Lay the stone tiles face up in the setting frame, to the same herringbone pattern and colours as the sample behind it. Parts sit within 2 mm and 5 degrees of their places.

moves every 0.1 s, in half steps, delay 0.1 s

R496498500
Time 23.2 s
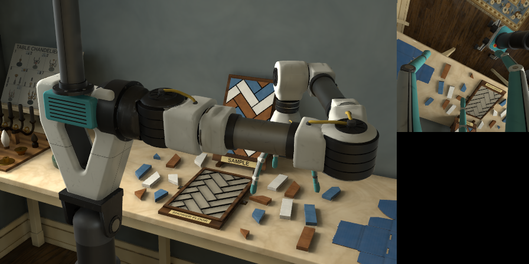C522 R561655547500600500410500544175t500404700i583548700m417548700e573591460

R496502500
R496514500e497514492
R496532500e497526492
R498548498e497534492
R498544498e497536492
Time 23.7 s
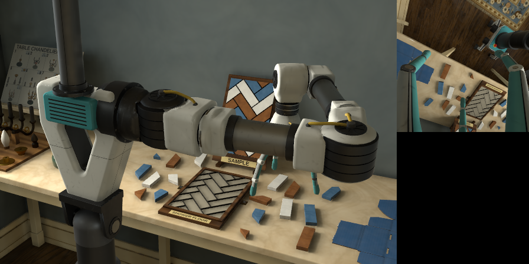C522 R560657547500600500410500544175t500404700i583548700m417548700e573592460

R498536498e497536492
R496532500e496536494
R496532500e498536494
R496532500e498536494
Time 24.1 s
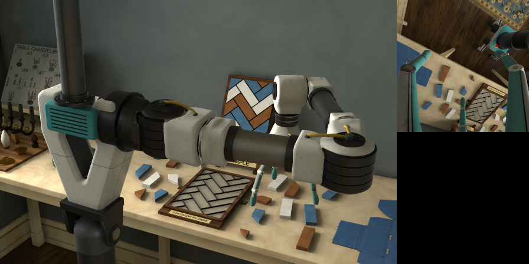C522 R561665547500600500410500544175t500404700i583548700m417548700e573598459

R496532500e498536494
R496532500e498536494
R496532500e498534494
R496530500e496532494
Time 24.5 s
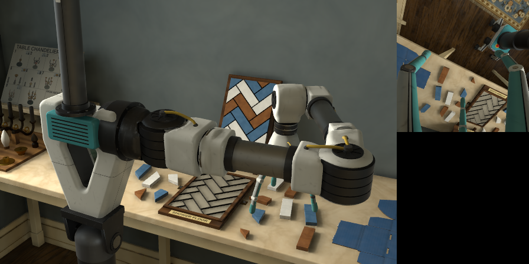C522 R561671547500600500410500544175t500404700i583548700m417548700e573604459

R496526498e496530494
R496526498e497530492
R498526498e496530494
R498526500e498530494
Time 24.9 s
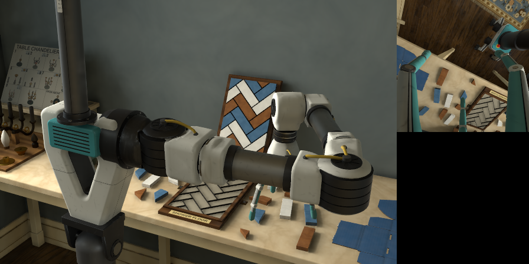C522 R560676547500600500410500544175t500404700i583548700m417548700e573609459

R498522500e498530494
Re498528494
hold
hold
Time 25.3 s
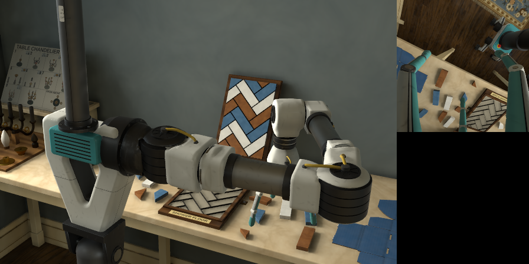C522 R561680547500600500410500544175t500404700i583548700m417548700e573614459

R496496500
hold
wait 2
R498498500500498500500
R500498506500492500500
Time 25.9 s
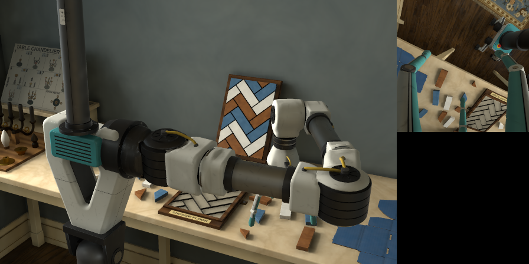C522 R561680547500600500410500544175t500404700i583548700m417548700e573615460

R503498514500484498500
R506500525500472498500
R512500535500462498500
R513502545500450498500
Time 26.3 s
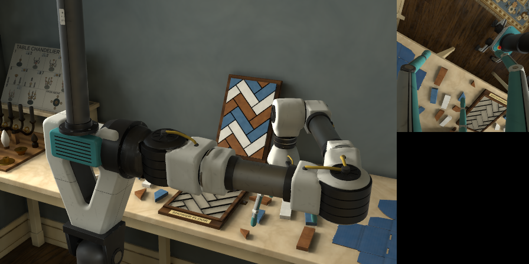C522 R561680549500600500407500537175t500404700i583548700m417548700e574615462

R514502555498440498500
R513504565498430498500
R513506573498422498500
R510508579500416498500
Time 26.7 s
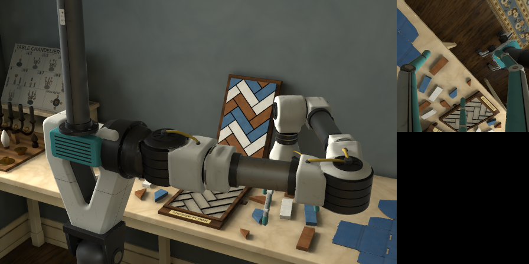C522 R564681557501600499400501505175t500404700i583548700m417548700e577614471

R508510585500412498500
R504512588500408498500
R499514590500406500500e510514587
R494516590500408500500e508516581
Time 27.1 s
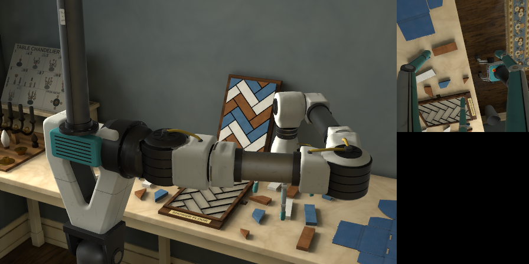C522 R567683571502600499410501457175t500404700i583548700m417548700e581614485

R488520587500410500500e504520581
R486520583500414500500e500522578
R482518577500420502500
R481518567500428502500
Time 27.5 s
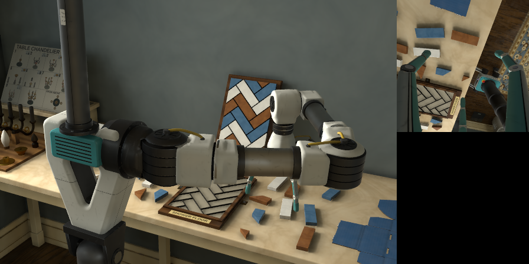C522 R566686586502600499444500417175t500404700i583548700m417548700e582617500

R480516559502438502500
R482514549502448500500
R483510539502458500500
R488508527500470500500
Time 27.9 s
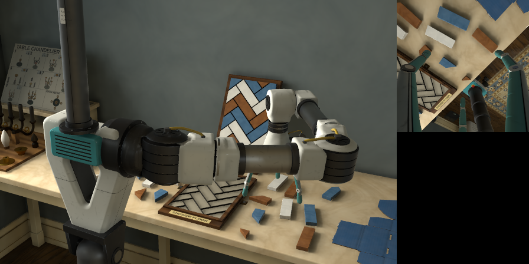C522 R563689597500600500479500402175t500404700i583548700m417548700e581620510

R491504515500482500500
hold
R496498502
hold
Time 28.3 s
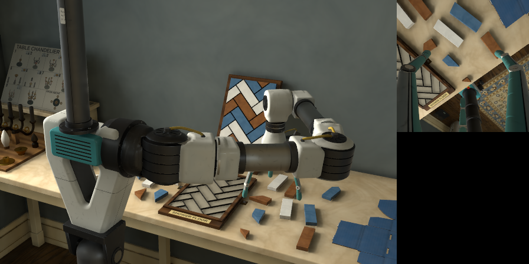C522 R562691600500600499492499400175t500404700i583548700m417548700e581620514

hold
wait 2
R494496498
R492494497
hold
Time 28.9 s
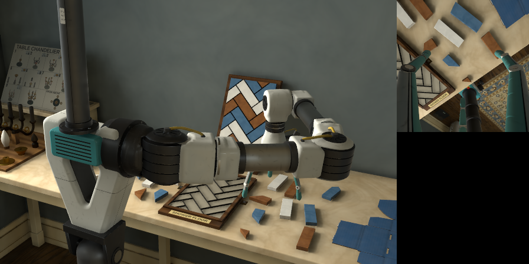C522 R562691600500600500492500400175t500404700i583548700m417548700e581620514

hold
hold
R498498500
R497504508t500506500i495497500m505497500
R497510520t500512500i490494500m510494500
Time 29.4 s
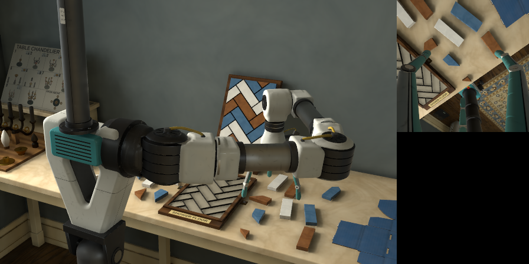C522 R562690600500600500492500400175t500404700i583548700m417548700e581620514

R497520536t500512500i490494500m510494500
R498528550t500511500i491495500m509495500
R498536558t500511500i490495500m510495500
R498538560502500500500t500511500i491495500m509495500
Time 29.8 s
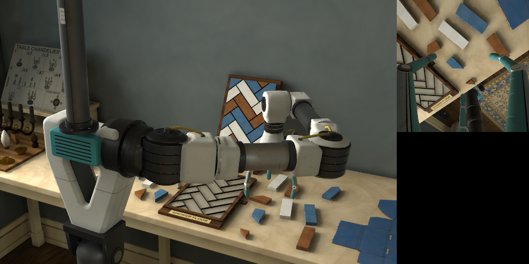C522 R562694607500600499492499400146t500421700i569540700m431540700e580622519

R498540560t500511500i491495500m509495500
R498542560t500511500i491494500m509494500
R498542562t500511500i491494500m509494500
R498544562t500511500i490494500m510494500
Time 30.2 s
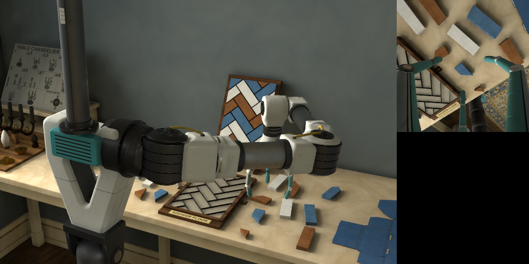C522 R562701617499600500492500400117t500436700i557533700m443533700e577625528

R498546562t500511500i490495500m510495500
R498548560t500511500i490495500m510495500
R498550562t500512500i490494500m510494500
R498552560t500512500i490494500m510494500
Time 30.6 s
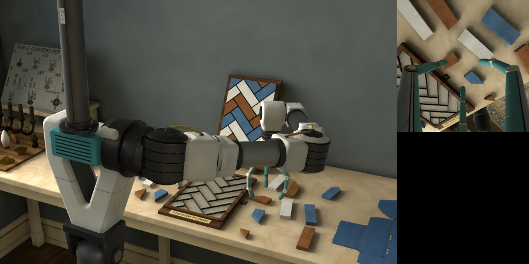C522 R562709628499600500492500400087t500451700i544526700m456526700e573629538

R499548548t500512500i490494500m510494500
R498538534t500505500i491495500m509495500
R499520520t500504500i495497500m505497500
R497508508t500504499i497498499m503498499
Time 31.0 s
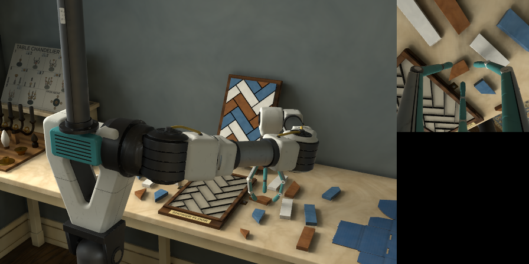C522 R562717635499600500492500400060t500464700i532518700m468518700e568632547

Rt500508498i493496498m507496498
Rt500499500i499500500m501500500
Rt500497501
hold
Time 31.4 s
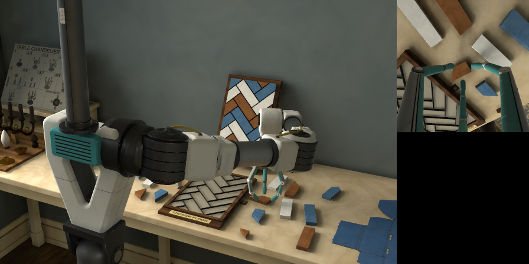C522 R562718636500600500492500400049t500469699i527516699m473516699e567633548

hold
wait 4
R502508500t500505500i496497500m504497500
R504520502t500511500i491494500m509494500
R504520502t500512500i490494500m510494500
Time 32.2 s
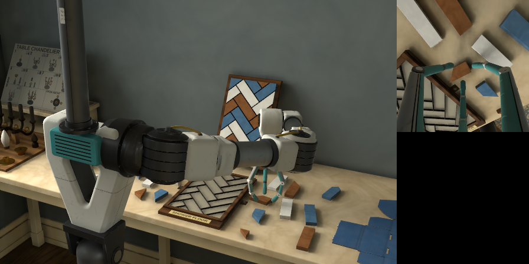C522 R563719636500600500492500400049t500469700i527516700m473516700e567633548

Rt500512500i490494500m510494500
Rt500502499i498499499m503497499
Rt500506497i493496497m510492496
R498500498t500512495i487493494m517488493
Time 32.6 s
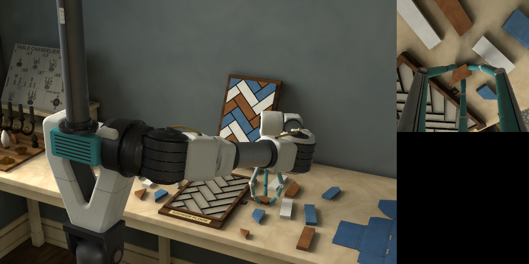C522 R563721637500600500492500400036t500476701i520511700m477515701e566634548

Rt500510497i491495497m513490495
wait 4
Ri492496498m512489496
hold
R498490498
R496482500
R490460503500498498500
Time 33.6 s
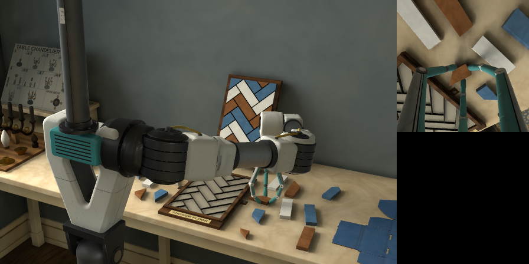C522 R563721637500600500492500400035t500476699i519511699m478514699e567634548

R477442508500492498500
R444438522500476500500
R411448540500460500500i491497498m512488496
R384466552498446500500t500511497i489496497m513487495
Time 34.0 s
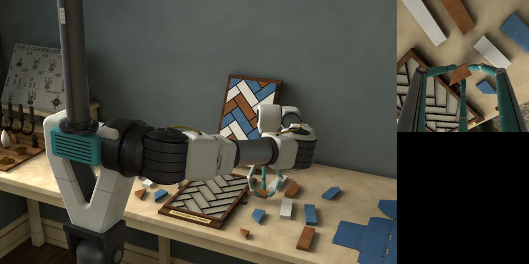C522 R560714638500600501497501400035t500476699i519511699m478514699e567631549

R372482557498440500500t500512497i488494496m515486494
R367490559500440500500t500514496i487493495m518485493
R368496557500440500500i488493496
R368498557502440500500
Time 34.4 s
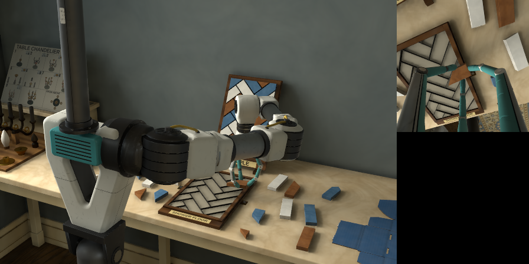C522 R541710647500600500529500404034t500476699i517511698m477513699e559630560

R366500556502440500500m517486494
R367504559502440500500
R372510557500442500500
R394514547500452500500
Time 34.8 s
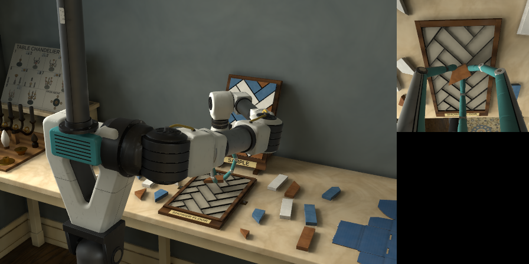C522 R519710658500600500560500420034t500476699i517511698m477513699e546630573

R421514532500464500500
R455508517502480500500
hold
R494500500
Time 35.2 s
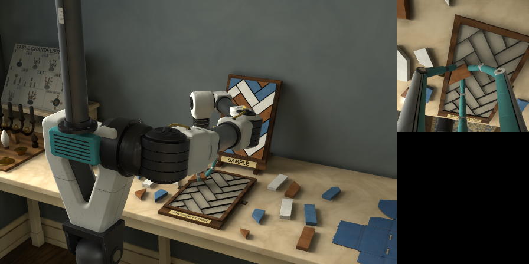C522 R505713664500600500577500436034t500476699i517511698m477513699e535631581

hold
hold
Rt499513497i490493497
hold
